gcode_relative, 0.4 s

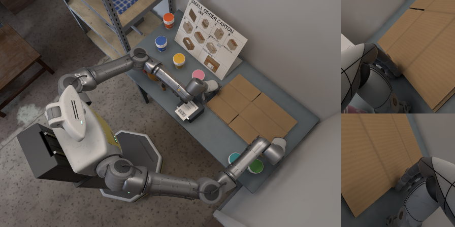R 800 -532 28, 6 -34 -94, 86 49 -12, 56, tips 13 13 134, 21 82 135, 7 88 135, -11 89 131. L 722 -64 16, 0 1 -100, -100 8 0, 57, tips 12 -13 134, 20 -84 134, 7 -89 136, -11 -89 131. Base. Camera 283 -457 1374, 12 30 -95, 83 -55 -7

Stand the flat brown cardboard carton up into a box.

T1 G91 G1 X-0.3 Y2.6 Z13.3 A-0.1 B0.4 C0.0 S63.8
T1 M100 (index) 2.9 4.8 -0.8
T2 G91 G1 X0.2 Y-1.7 Z0.4 A0.4 B0.2 C0.2 S62.9
T2 M100 (index) 3.5 -3.1 -0.4
T2 M100 (middle) 0.4 -1.2 0.3
